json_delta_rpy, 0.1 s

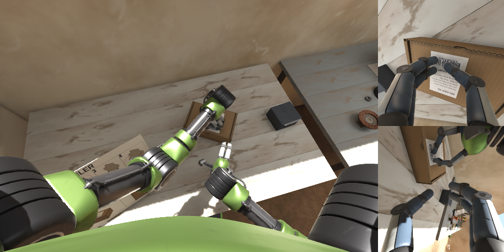R 353 -142 163, 87 -26 -43, 41 -12 91, 30, tips 0 -24 145, 12 23 146, -12 23 147. L 494 -115 95, -8 -29 -95, 27 91 -30, 11, tips 0 14 145, 12 -14 146, -12 -15 146. Base. Camera 92 0 902, 44 1 -90, 2 -100 0

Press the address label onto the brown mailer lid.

{"left": {"position": {"x": 0.0, "y": -0.1, "z": 9.0}, "grip": 0.18}}
